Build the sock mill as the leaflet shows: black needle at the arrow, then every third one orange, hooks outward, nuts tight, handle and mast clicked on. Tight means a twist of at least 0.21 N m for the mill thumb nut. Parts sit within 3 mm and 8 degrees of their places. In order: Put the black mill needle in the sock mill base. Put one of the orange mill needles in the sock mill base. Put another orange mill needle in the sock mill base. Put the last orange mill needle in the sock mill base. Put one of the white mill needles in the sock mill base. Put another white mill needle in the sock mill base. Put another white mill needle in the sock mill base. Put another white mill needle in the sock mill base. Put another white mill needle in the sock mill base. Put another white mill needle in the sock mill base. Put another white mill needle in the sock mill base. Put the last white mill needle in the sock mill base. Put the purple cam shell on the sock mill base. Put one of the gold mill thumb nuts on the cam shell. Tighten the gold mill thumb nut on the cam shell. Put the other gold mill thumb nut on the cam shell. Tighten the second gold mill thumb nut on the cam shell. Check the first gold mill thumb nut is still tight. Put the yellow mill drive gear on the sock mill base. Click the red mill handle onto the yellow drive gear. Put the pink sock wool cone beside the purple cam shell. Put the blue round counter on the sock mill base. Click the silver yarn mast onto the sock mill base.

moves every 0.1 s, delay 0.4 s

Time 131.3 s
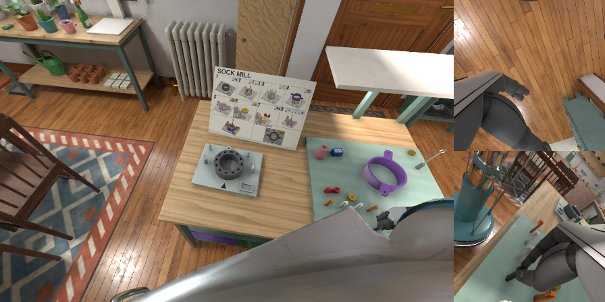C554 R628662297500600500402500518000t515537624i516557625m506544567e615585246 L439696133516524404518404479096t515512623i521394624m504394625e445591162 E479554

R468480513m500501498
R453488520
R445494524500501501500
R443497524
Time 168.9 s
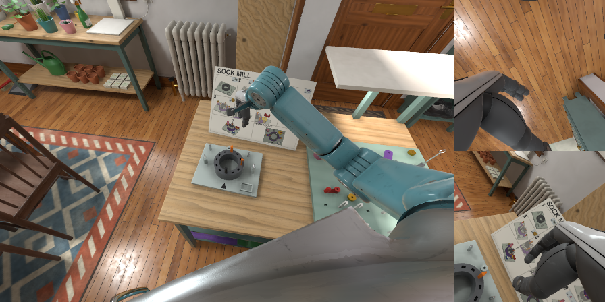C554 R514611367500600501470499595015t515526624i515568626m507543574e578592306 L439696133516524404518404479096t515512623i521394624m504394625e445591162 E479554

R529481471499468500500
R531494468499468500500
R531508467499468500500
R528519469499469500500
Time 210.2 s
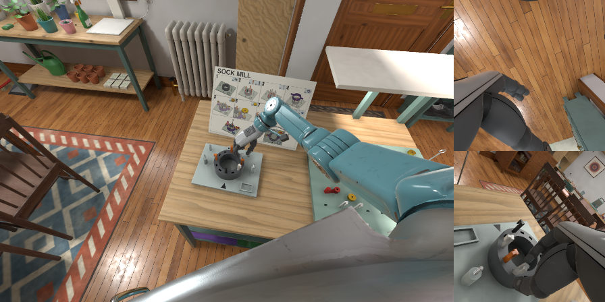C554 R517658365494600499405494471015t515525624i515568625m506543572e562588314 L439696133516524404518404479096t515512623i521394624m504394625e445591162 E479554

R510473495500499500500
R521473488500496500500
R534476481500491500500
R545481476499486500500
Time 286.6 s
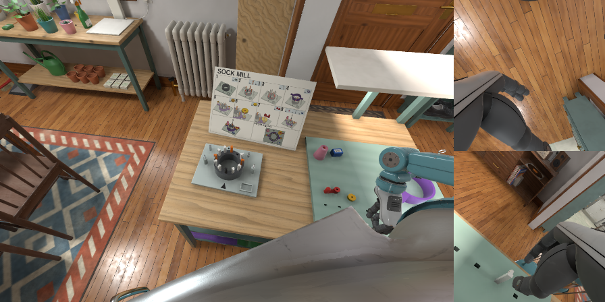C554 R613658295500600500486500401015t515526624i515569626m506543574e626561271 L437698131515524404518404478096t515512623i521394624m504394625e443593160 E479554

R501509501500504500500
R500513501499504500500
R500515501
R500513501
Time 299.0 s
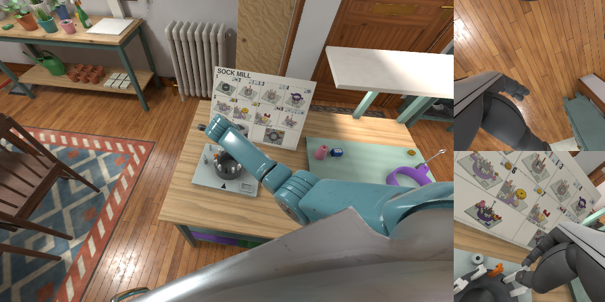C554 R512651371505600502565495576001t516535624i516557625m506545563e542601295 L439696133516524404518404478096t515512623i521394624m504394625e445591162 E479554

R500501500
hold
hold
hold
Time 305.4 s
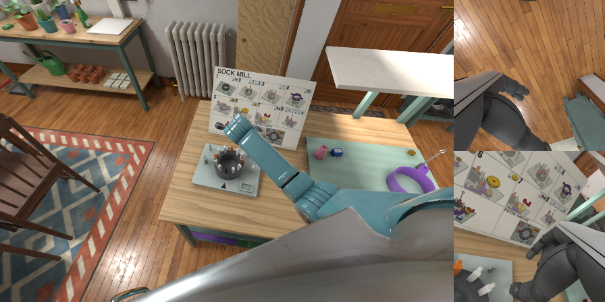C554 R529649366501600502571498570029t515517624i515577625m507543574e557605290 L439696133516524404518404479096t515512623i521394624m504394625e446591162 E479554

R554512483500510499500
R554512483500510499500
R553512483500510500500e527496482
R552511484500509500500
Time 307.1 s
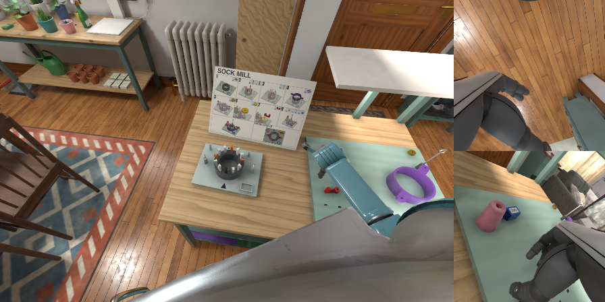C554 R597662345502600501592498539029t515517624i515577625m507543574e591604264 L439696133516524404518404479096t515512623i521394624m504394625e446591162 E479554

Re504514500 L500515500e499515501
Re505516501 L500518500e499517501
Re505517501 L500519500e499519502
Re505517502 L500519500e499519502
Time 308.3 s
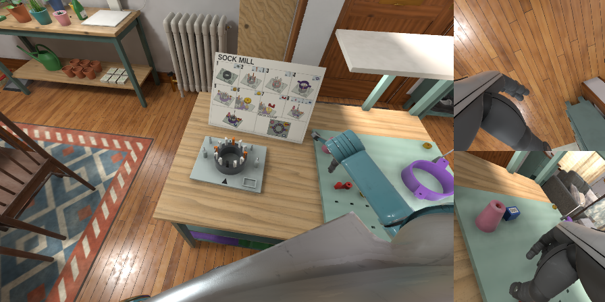C554 R597646338502600501592498538029t515517624i515577625m507543574e594603257 L436698128515524404518404478096t515512623i521394624m504394625e442592158 E479554

hold
R513497507500503500500
R527494513500508500500
R539492516500515500500
R546491516500523500500
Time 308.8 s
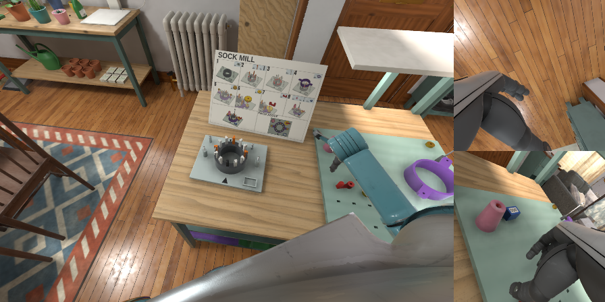C554 R596644339502600501592498539029t515517624i515577625m507543574e595602258 L437697128515524404518404478096t515512623i521394624m504394625e442591158 E479554

R549490512500528500500e501493533
R549491507500531500500e501490533
R548493500500532500500e501489531
R547495493500533500500
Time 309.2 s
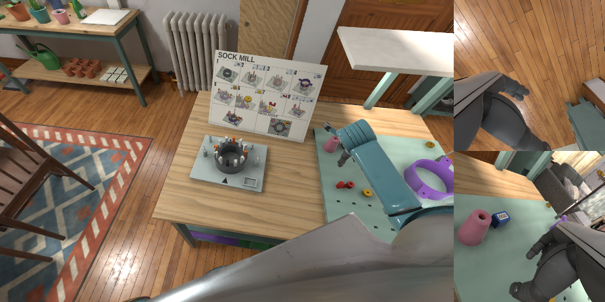C554 R607642343502600501596498527029t515517624i515577625m507543574e596601264 L438697128515524404518404478096t515512623i521394624m504394625e442591158 E479554

R545496486500533500500
R543497480500532500500
R540499473500532499500
R537500468500531499500
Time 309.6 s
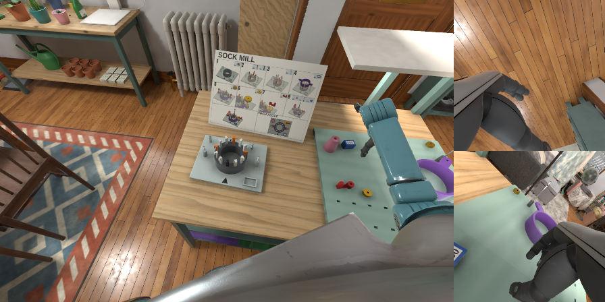C554 R627638347501600500599499483029t515517624i515577625m507543574e596597278 L437697127515524404518404478096t515512623i521394624m504394625e442591158 E479554

R533502464500527500500
R529502463500522500500
R523503466500515499500
R517502472500509499500
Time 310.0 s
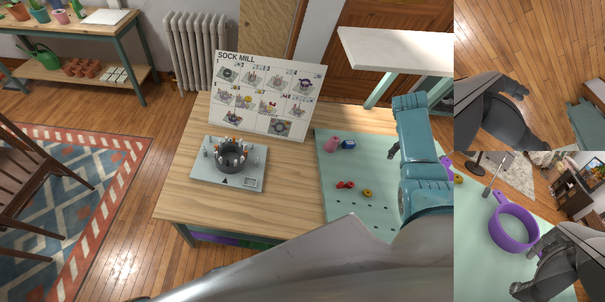C554 R646637338500600500579500439029t515517624i515577625m507543574e598591286 L438697128515524404518404478096t515512623i521394624m504394625e442591158 E479554

R509501484
hold
hold
R499501500
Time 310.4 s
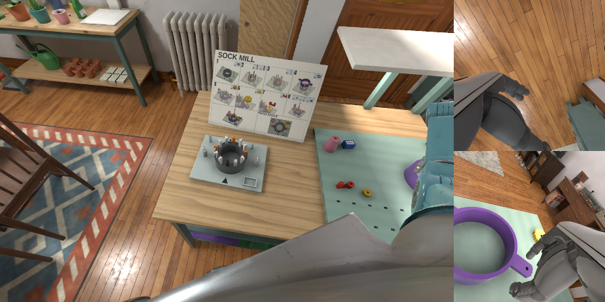C554 R659638323500600500554500416029t515517624i515577625m507543574e602588285 L437697128515524404518404478096t515512623i521394624m504394625e442591158 E479554

R500501500500501500500t500502500i505498500m499495501
R500500500m499498504
Ri505498500m499499505
Rm500500506
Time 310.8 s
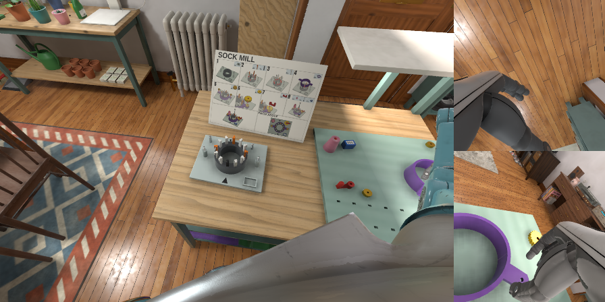C554 R661638319500600500552500414029t515517624i515577625m507543574e604589282 L438697128515524404518404478096t515512623i521394624m504394625e442591158 E479554

Rm500499505
Rm500499505
Rm500499505
Rm500499505
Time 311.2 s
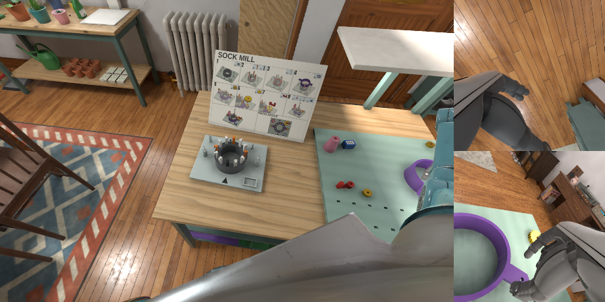C554 R661638319500600500551500414025t515518624i520576625m506541578e603589283 L438697128515524404518404478096t515512623i521394624m504394625e442591158 E479554

Rm500499504
Rm500499504
Rm500499504
Rm500499504
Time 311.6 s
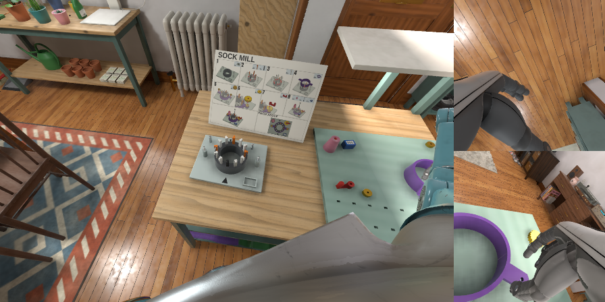C554 R661638319500600500551500414024t515518624i521575625m506540584e603589283 L438697128515524404518404478096t515512623i521394624m504394625e442591158 E479554

Rm500499505
R500501500m500500505
R500507500500499500500m500500505
R499514499499498500500m500500505
R499518499m500500505
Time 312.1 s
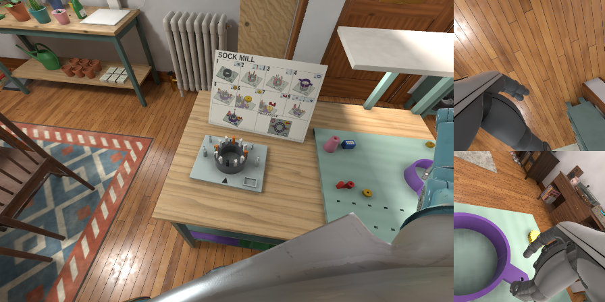C554 R661638319500600500551500414023t515518624i521575625m506538592e603589283 L438697128515524404518404478096t515512623i521394624m504394625e442591158 E479554

R500518500500500500500m500500505
R500514500m500501505
R500510500m500501505
R500506500m500501505
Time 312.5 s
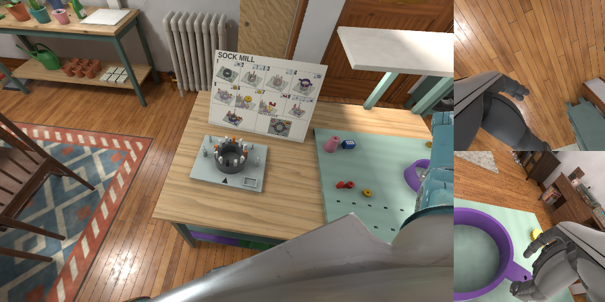C554 R661642319500600499552499415023t515518624i521575625m506538599e603589283 L438697128515524404518404478096t515512623i521394624m504394625e442591158 E479554

Rm500501505
hold
hold
hold
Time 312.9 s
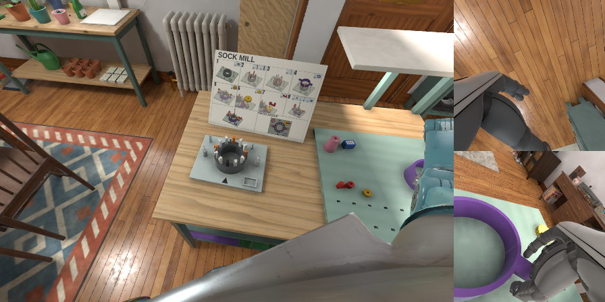C554 R661648319500600500552500415024t515518624i521575625m506539605e602589284 L438697128515524404518404478096t515512623i521394624m504394625e442591158 E479554

R500502500
R500503500
Rm499501501
R500500500m499502502
hold
Rm500503503
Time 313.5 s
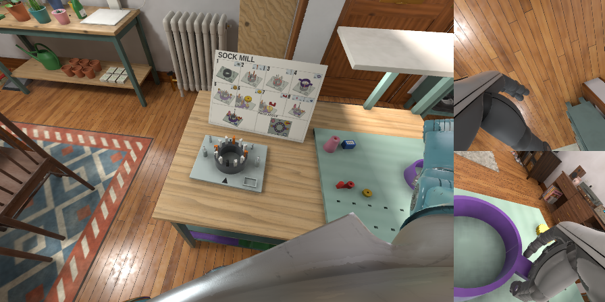C554 R661648319500600500552500415024t515518624i521575625m506539609e602589284 L438697128515524404518404478096t515512623i521394624m504394625e442591158 E479554

hold
hold
hold
Rt501514501i500492501m501500500
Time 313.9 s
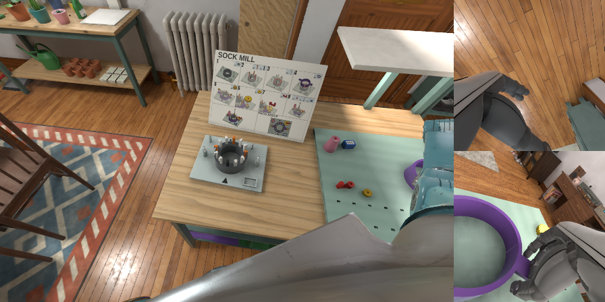C554 R661648319500600500552500415024t515519624i521575625m504540610e602589284 L438697128515524404518404478096t515512623i521394624m504394625e442591158 E479554

R500501500t502517499i501485497m500501502
Rt503521497i501485497m500499499
Rt503524493i500485495
Rt503528490i499485495m500499499
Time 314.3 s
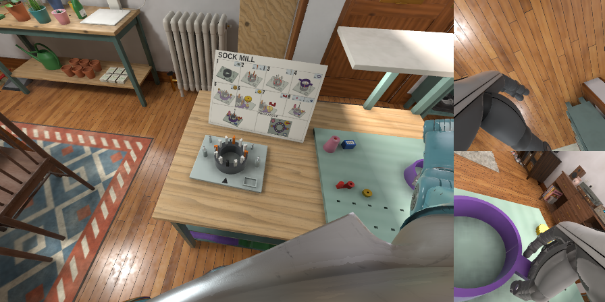C554 R661648319500600500552500415024t515519624i521575625m505541610e602589284 L438697128515524404518404478096t515512623i521394624m504394625e442591158 E479554

Ri499485495m499500499
hold
Rt504522491i498482494m500501501
Rt504521492
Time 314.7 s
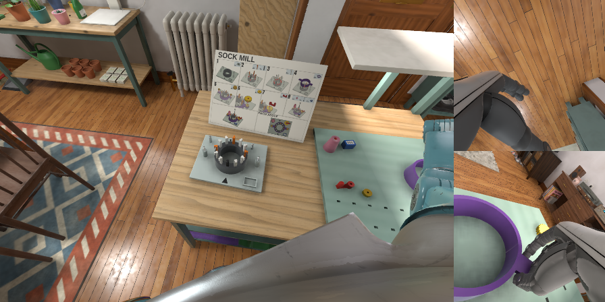C554 R661648319500600500552500415008t517531624i523567625m505540609e602589284 L438697128515524404518404478096t515512623i521394624m504394625e442591158 E479554

Rm500502503
hold
hold
R500499500
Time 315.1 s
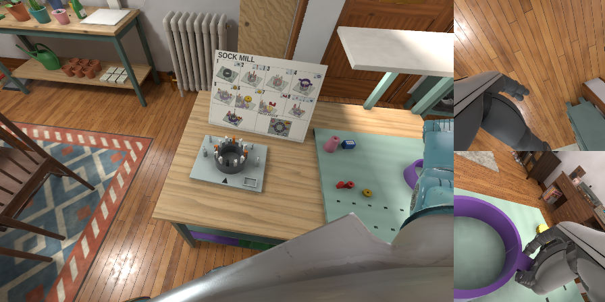C554 R661648319500600499552499415006t516534624i524570625m505539609e602589284 L438697128515524404518404478096t515512623i521394624m504394625e442591158 E479554

R500496500
R498492499
R496489496
R493488493m501501501
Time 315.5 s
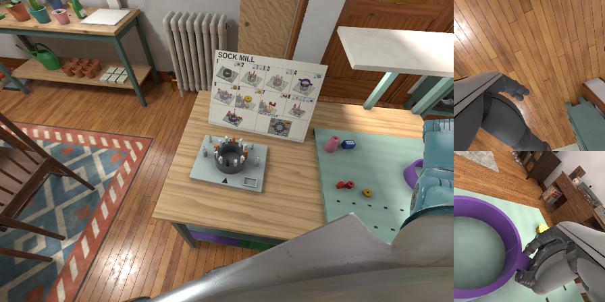C554 R661648319500600499552499415006t516534624i524570625m504540609e602589284 L438697128515524404518404478096t515512623i521394624m504394625e442591158 E479554

R490487491
R488486490m501502502
R488486491m500503503
R491485502500499500500
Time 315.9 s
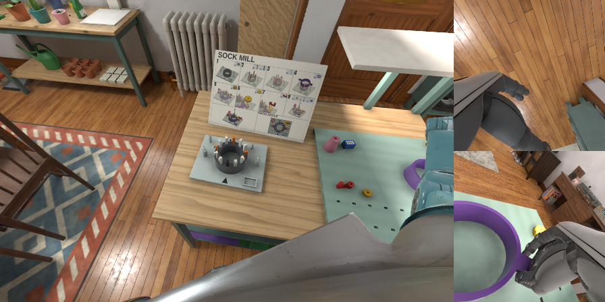C554 R659645317500600499552500415006t516534624i524570625m504539609e602590282 L437697127515524404518404478096t515512623i521394624m504394625e442591158 E479554

R493484514500496500500m500504504e494500512
R493481524500492500500e488501520
R490479528500487499500e486502519
R486478528500481499500e489503510
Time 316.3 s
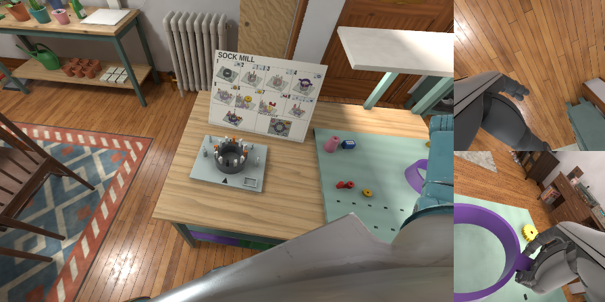C554 R655639314500600500552500415006t516534624i524570625m504539609e600594276 L437697128515524404518404478096t515512623i521394624m504394625e442591158 E479554

R483480527500477499500e494504501
R481482525501475499500e497504495
R480484523501475499500e499504492
R479487520501475499500
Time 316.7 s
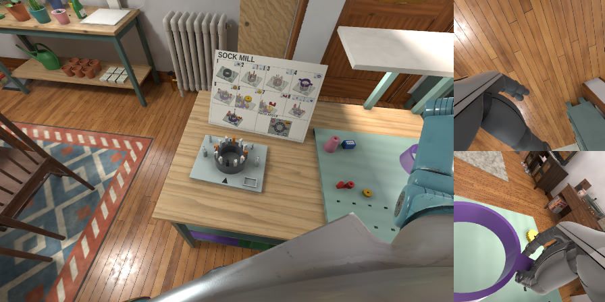C554 R651631324500600499565499424006t516534624i524570625m506540610e596595282 L438697127515524404518404478096t515512623i521394624m504394625e442591158 E479554

R478489518501475499500
R477490517501475500500
R475491517501475500500
R474492515501475500500
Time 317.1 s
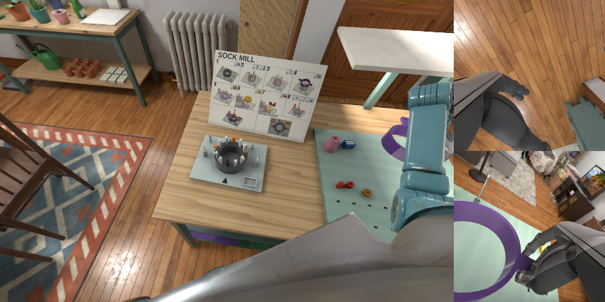C554 R643623335502600500588498452006t516534624i524570625m506540610e595596281 L437697127515524404518404478096t515512623i521394624m504394625e442591158 E479554

R474493514501476500500
R473494513502476500500
R472495512502475500500e503502488
R471496511501475500500e504501488
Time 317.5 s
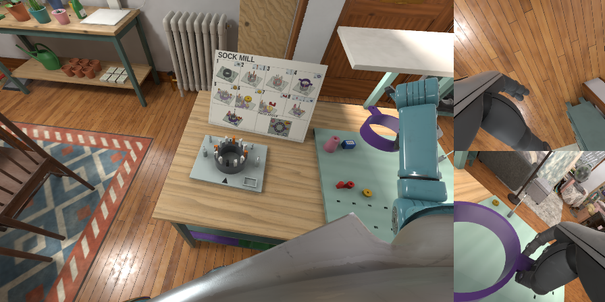C554 R632619342503600502599498489006t516534624i524570625m506540610e594598277 L437697127515524404518404478096t515512623i521394624m504394625e442591158 E479554

R471497510501475500500e504500489
R471498509501475501500
R471498509501475501500
R470499508502475501500
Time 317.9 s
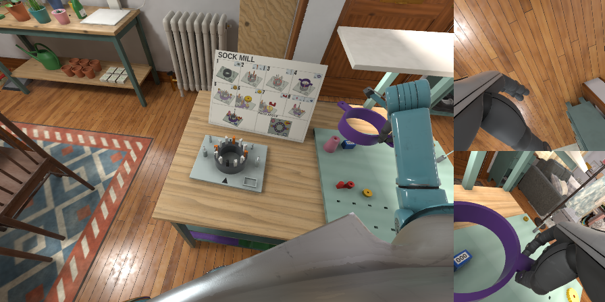C554 R620617348502600504597497525006t516534624i524570625m506540610e595599273 L438697127515524404518404478096t515512623i521394624m504394625e442591158 E479554

R469500507502476501500
R468501507501476501500
R466500508501476501500
R460500509501478501500
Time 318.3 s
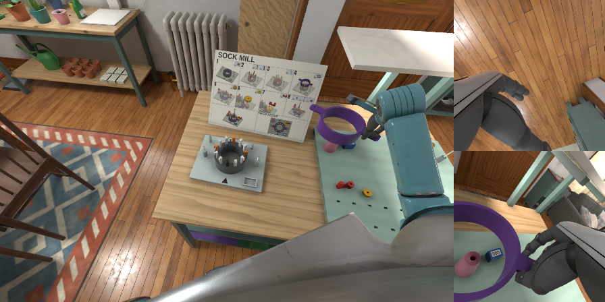C554 R608616352501600505581496559006t516534624i524570625m506540610e596599269 L437697128515524404518404478096t515512623i521394624m504394625e442591158 E479554

R455501509501482501500
R453501509501487501500e493502513
R453501509501492501500
R453501508
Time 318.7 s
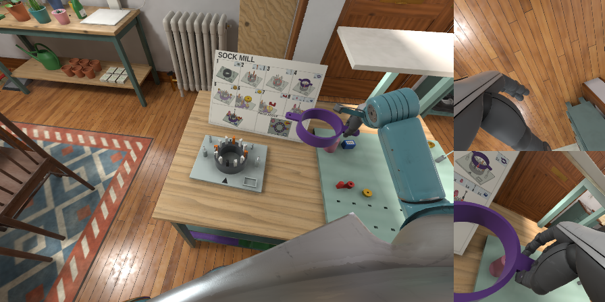C554 R593617355498600506555496584006t516534624i524570625m506540610e597599266 L437697128515524404518404478096t515512623i521394624m504394625e442591158 E479554

R452501507
R451500506
R451500505
R451500502
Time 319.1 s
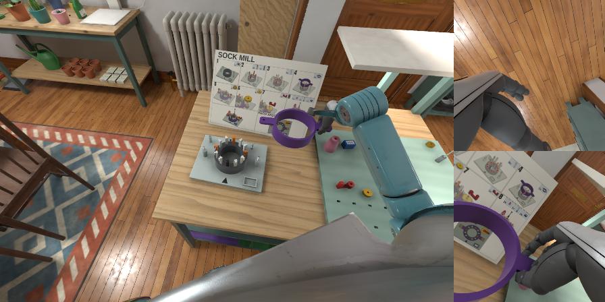C554 R573617359497600507540495592006t516534624i524570625m506540610e594600272 L438697128515524404518404478096t515512623i521394624m504394625e442591158 E479554

R452500498
R454499493
R457499487
R462500479e479505498
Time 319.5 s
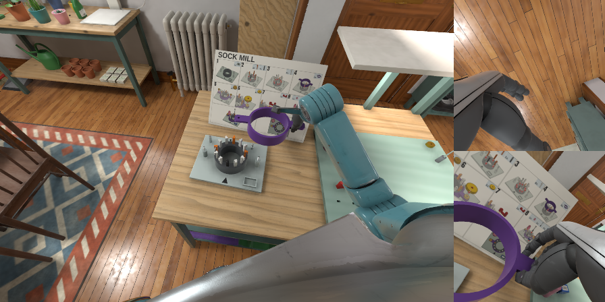C554 R552618361497600507540495592006t516534624i524570625m506540610e582603280 L438697127515524404518404478096t515512623i521394624m504394625e442591158 E479554

R468502474e485505493
R477508477
R484515483
R491520491
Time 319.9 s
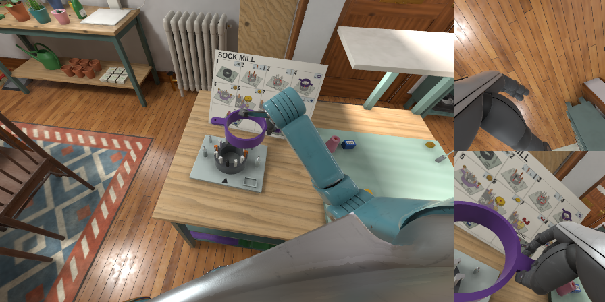C554 R532618357497600507540495592006t516534624i524570625m506540610e569606284 L438697127515524404518404478096t515512623i521394624m504394625e442591158 E479554

R497519497
R500511499
R500503500
R500500500500500501500
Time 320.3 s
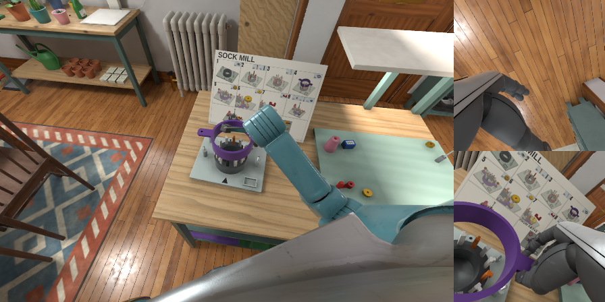C554 R523622348497600507540495592006t516534624i524570625m506540610e564608280 L438697128515524404518404478096t515512623i521394624m504394625e442591158 E479554

hold
hold
R500500500499501501500
R500502500498502502500
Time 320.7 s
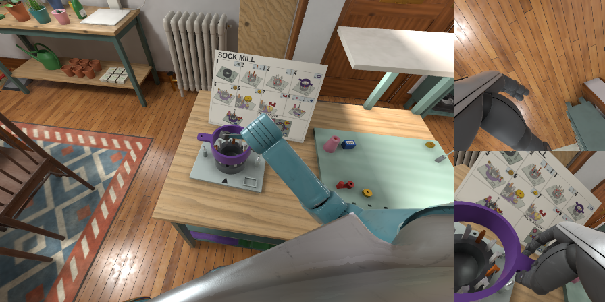C554 R523626348497600507540495592006t516534624i524570625m506540610e564609277 L437697128515524404518404478096t515512623i521394624m504394625e442591158 E479554

R499503501498503502500
R500502501499503502500
R500502501499502502500
R500502500
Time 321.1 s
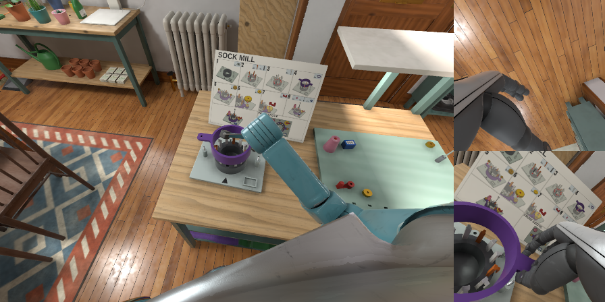C554 R523627348496600506541496591006t516534624i524570625m506540610e564609277 L438697128515524404518404478096t515512623i521394624m504394625e442591158 E479554

R500502500
R500503500
R500503500
R500503500
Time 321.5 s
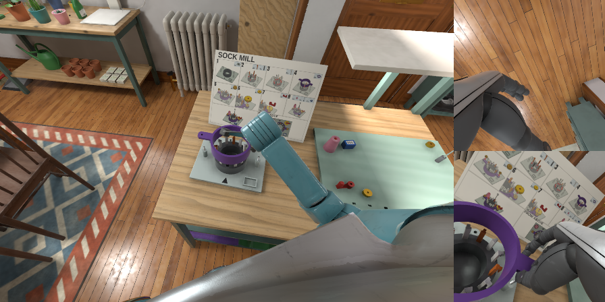C554 R522628348494600503544500590006t516534624i524570625m506540610e563609277 L438697127515524404518404478096t515512623i521394624m504394625e442591158 E479554

R500504500
R500505500
R500505500
R500505500
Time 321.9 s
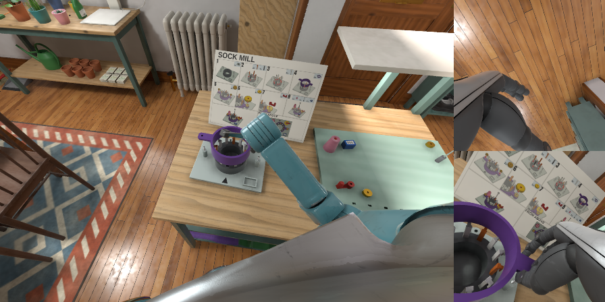C554 R522629348494600504544500590006t516534624i524570625m506540610e563610276 L438697127515524404518404478096t515512623i521394624m504394625e442591158 E479554

R500505500
R500505500
R500505500
R500505499
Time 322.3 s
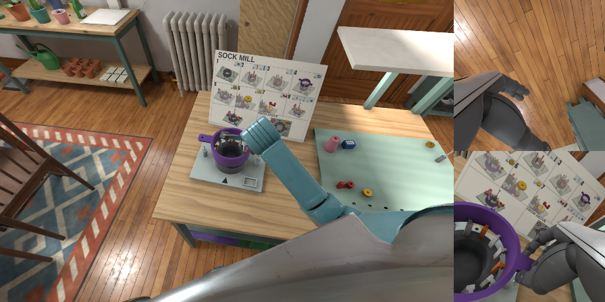C554 R522632348494600503544500590006t516534624i524570625m506540610e563610276 L438697127515524404518404478096t515512623i521394624m504394625e442591158 E479554

R500505499
R500506500
R500506500
R500505500
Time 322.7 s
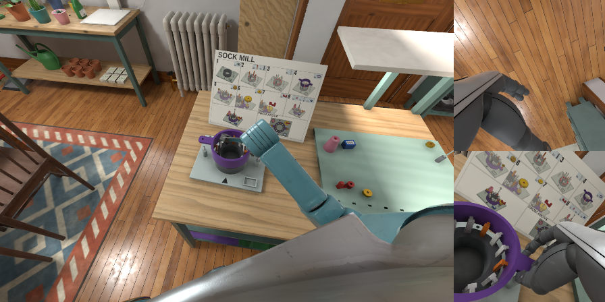C554 R522634348494600504544500590006t516534624i524570625m506540610e563610275 L438697127515524404518404478096t515512623i521394624m504394625e442591158 E479554

R500505500
R500505500
R500505500
R500505500
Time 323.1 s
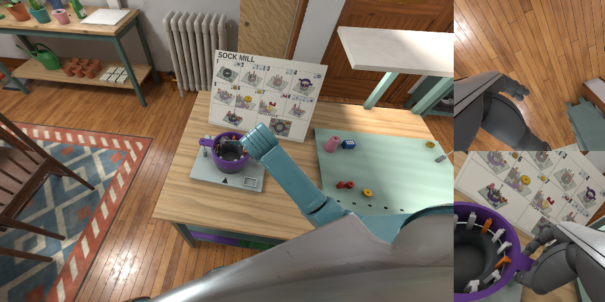C554 R522637348494600503544500590006t516534624i524570625m506540610e564610274 L438697127515524404518404478096t515512623i521394624m504394625e442591158 E479554

R500505500
R500505500
R500505499
R500506499
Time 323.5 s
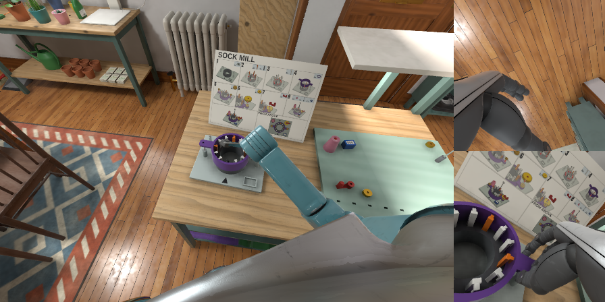C554 R522639348494600503544500590006t516534624i524570625m506540610e564611273 L438697127515524404518404478096t515512623i521394624m504394625e442591158 E479554

R500506500e503499500
R500505500e503499501
R500505500
R500506500
